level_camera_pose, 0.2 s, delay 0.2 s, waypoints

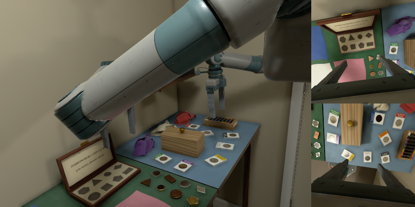R 272 382 1032, 6 100 -3, 58 -1 81, 115. L -165 372 793, 0 100 0, 60 0 80, 128. Base. Camera 589, -2 30 95, 100 8 0
R568596508506600497558499581115 L459593448500600500560500580128 B500500500

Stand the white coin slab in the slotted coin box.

R570616512525596486550499587097
